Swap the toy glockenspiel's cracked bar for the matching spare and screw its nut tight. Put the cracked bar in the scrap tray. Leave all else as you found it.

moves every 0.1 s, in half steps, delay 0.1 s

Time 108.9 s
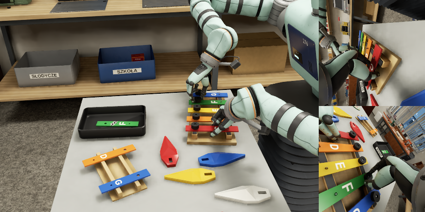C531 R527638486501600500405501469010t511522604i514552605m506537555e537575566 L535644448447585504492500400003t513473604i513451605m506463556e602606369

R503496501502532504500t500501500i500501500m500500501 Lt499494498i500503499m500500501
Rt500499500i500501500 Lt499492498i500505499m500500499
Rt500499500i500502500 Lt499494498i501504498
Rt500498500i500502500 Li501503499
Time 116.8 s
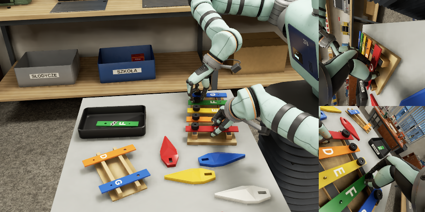C531 R527638485499600500403500475009t511523604i513552605m506538553e537576563 L535644448447585504492500400002t514472604i514452605m505463554e602606369

Lt499493498i501505498
Lt499494499i500503499
R503498501500502500500 Lt499496499i500501500m500501501
R503498501500530500500 Lt499495499i500502500m500501502
R503498501500564500500 Li500502499
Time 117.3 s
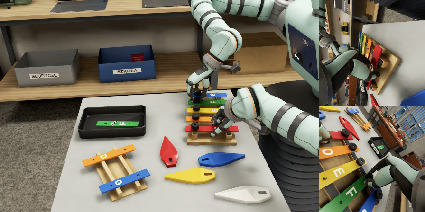C531 R527638486500600500402500479009t511524604i513552605m506538553e537576563 L535644448447585504492500400004t513473605i513451605m506462553e602606369

R503498501500554500500 Lt499496499m500500502
Lm500500502
Rt507512497i501490497 Lt499496499
Lt500494498i501504499
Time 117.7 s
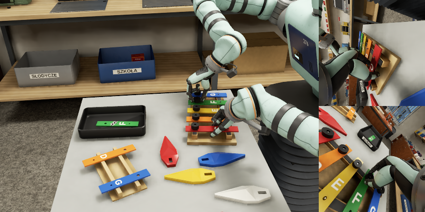C531 R527638485500600500400500507009t511524604i513553605m506538553e538571554 L535644448447585504492500400004t513473604i513450605m506463556e602606369

Lt500492498i501506499
Lt500489497i501508498m500500498
Rt505510497i501492497
Rt502504499i500497499 Lt499494498i500504499m500500498
R502494504500498500500t500499500i500501500 Lt499496498i500502499
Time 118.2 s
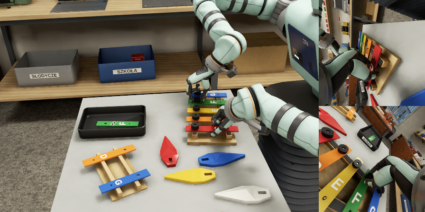C531 R527638486500600500400500507009t512524604i513553605m506538553e538570554 L535644448447585504492500400002t514472604i513452605m506463555e602606369

R502494504500470500500t500499500 Lt499497499i500501500m500500501
R500496504500434500500t500498500i500501500
R500496504498416501500t500498500i500502500e497552585 Lt499494498i501505498m500500502
R502496504498410501500t500496500i500504500 Lt499493498i501507498m499500500
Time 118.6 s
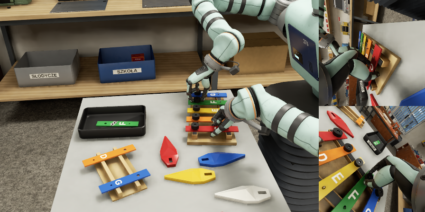C531 R527638486500600501402501483012t512522605i513555605m506538553e537575561 L535644448447585504492500400004t513473604i513450606m506463555e602606369

R503496501498408501500t500496500i500505500m500499504 Li501505498m500500499
R502498499498410501500t500503500i500499500m499499510 Lt499492498i501506499
R500496500498440501500t500506500i500496500 Lt499491498i501506498m500499498
R501496502
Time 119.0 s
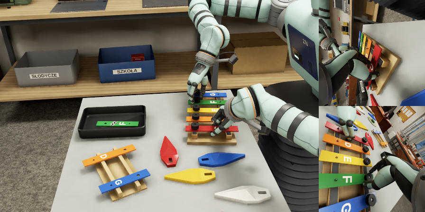C531 R527638486500600501434500424016t512519605i513558605m505537557e539584577 L535644448447585504492500400003t513472604i514451605m505463555e602606369

Rt500501500i500496500m500500502 Lt499493498
Ri500496500 Lt499494498i500504499
Rt500505499
R503498501t501510498i501494498m500500498
Rt500511497i501494497m500500497 Lm500501501
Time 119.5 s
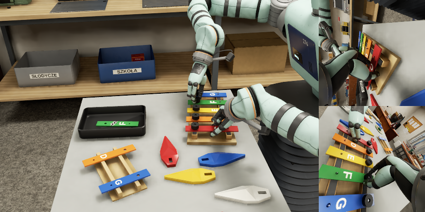C531 R527638486500600500442500419011t513521605i513553605m505537563e539585579 L535644448447585504492500400003t513472604i513451605m505462553e602606369

R501498502500504500500t500512497i501492497
R503498501500534500500i501492498m500500497
R503500501500568500500
R503498501501558502500t502512497i501490497m500500497
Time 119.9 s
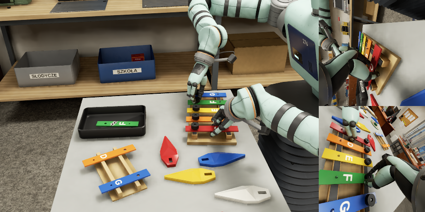C531 R527638486500600500433500425009t512523604i513552605m505537559e539584577 L535644448447585504492500400003t513472604i513451605m505463554e602606369

R503498501501524502500t505513497i502489497
Rt507514497m500500497
hold
Rm500500498
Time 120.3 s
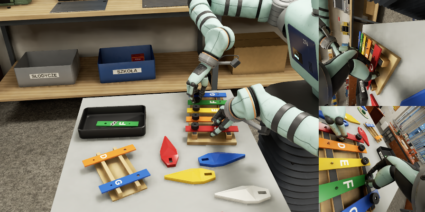C531 R527638486500600500417500445008t509524604i514552605m505537556e538581572 L535644448447585504492500400003t513472604i513451605m505463554e602606369

Rm500500498
Rt506512497i500491497 Lt500495499i501504499
Rt503505499i500496499m500501500 Lt500498500i500502500
Rt500499500i500501500m500500501 Lt500501500i500499500
Rt500499500
Rt500498500i500502500 Lt500501500i500499500
Ri500502500 Lt500502500i500498500
R501496502 Lt500504500i500495500
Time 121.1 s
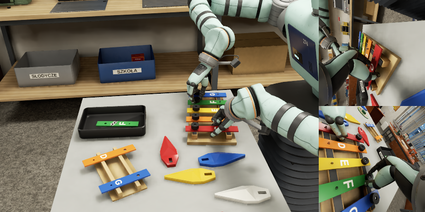C531 R527638486500600500417500445011t509522604i514554605m505537555e538581572 L535643448447585504492500400006t514475604i513449605m505463554e602606369

R501484502t502493500i500506500m500500502 Lt499511500i499487500m500499503
R502466504t503498500i500502500m500500504 Li499489500m500500504
R501446513500492504500t503495500i500506500m500500505 L503484501t500506500
R499432527503480512500i500505500m500500505 L503466501t500502500m500500504
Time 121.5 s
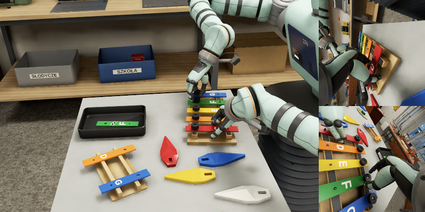C531 R527635486500600500417500445017t510518604i514558605m505537557e538579572 L535643448447585504492500400020t513483605i513438606m505462557e602606369

R496442554509460520500i499505500 L502448499m500501504
R493458580513442527500m500500502 L499436494500498500500
R492466592513436534500 L493432470500496500500m500500502
R491470595514434535500m500500501 L490434439499492503500
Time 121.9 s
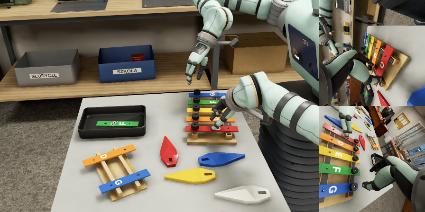C531 R525624494488599503432494427022t512515604i513563605m505537561e544575588 L535635447447584504492500400023t513485605i512436605m505463561e602599368

R490470593516432535500 L486438416500490504500m500500501
R490470593515432533500 L484440408500490504500
R490472588514436531500 L486446412500490504500e547436501
R489474582512442530500 L487454424500490504500e537454503
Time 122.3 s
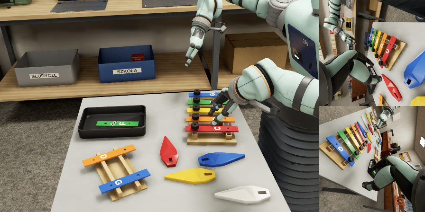C531 R521617517458591499485492402023t512515604i513564605m505537562e560574611 L531620430445583500499500400023t513485605i512436605m505464562e613584366

R492478563508456523500 L492466444499492503500e518490501
R492486541507470515500 L496478462
R496492520504484509500 L499486478500496500500
R499496507502494504500
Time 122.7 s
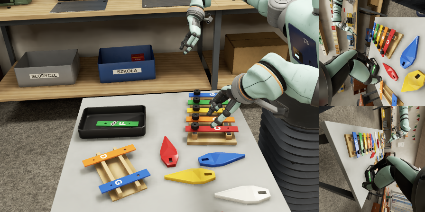C531 R519613530445583488518498402023t512515604i513564605m505537562e573573621 L529613419443582498504500400023t513485605i512436605m505464562e619579366

hold
R503498501
hold
R503498501
L504498498
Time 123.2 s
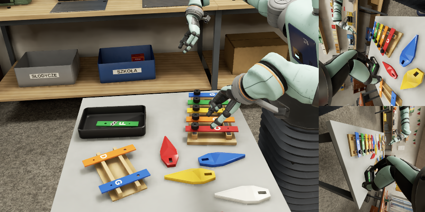C531 R518612531444582487523500403023t512515604i513564605m505537562e574573621 L528612417443582497506500400023t513485605i512436605m505464562e619579366

L505500497
hold
hold
hold
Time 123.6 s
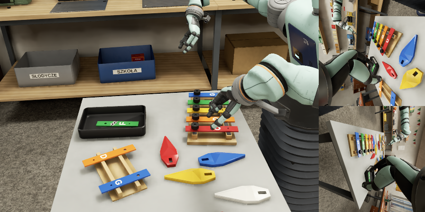C531 R519612531444582487523500403023t512515604i513564605m505537562e574573621 L529612417443582497506500400023t513485605i512436605m505464562e619579366

hold
hold
hold
hold
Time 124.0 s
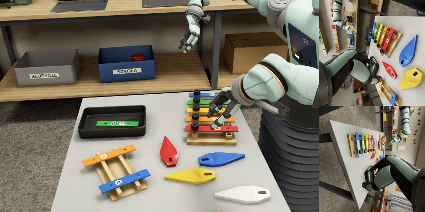C531 R519612531444582487523500403023t512515604i513564605m505537562e574573621 L529612417443582497506500400023t513485605i512436605m505464562e619579366

hold
hold
hold
hold
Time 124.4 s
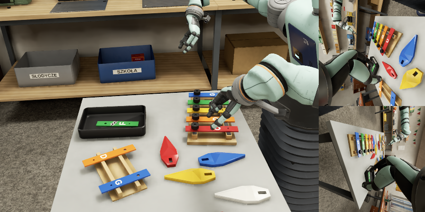C531 R519612531444582487523500403023t512515604i513564605m505537562e574573621 L529612417443582497506500400023t513485605i512436605m505464562e619579366

done
